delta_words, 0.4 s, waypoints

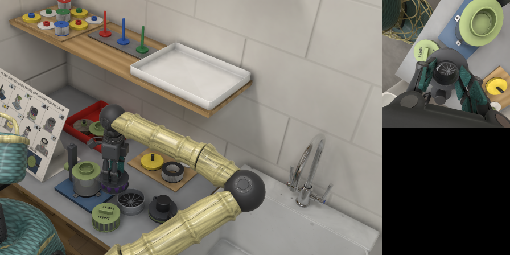R -162 1095 1221, 1 100 -1, 22 1 98, 53. Base. Camera 1261, 6 58 81, 100 -10 0

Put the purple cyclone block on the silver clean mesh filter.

R left 80 up 23 away 55 tipaway 0 close 8 B501500500
